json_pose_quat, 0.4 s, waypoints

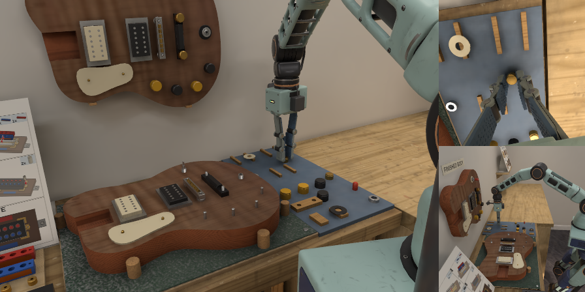R 660 0 38, 0 0 -100, 44 -90 0, 18. Base. Camera -209 281 412, 93 -11 -36, -13 -99 -5
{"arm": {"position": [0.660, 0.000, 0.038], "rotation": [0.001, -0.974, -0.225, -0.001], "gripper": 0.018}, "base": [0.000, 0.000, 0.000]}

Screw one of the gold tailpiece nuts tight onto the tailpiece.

{"arm": {"position": [0.660, 0.000, 0.049], "rotation": [0.001, -0.973, -0.229, -0.001], "gripper": 0.010}}
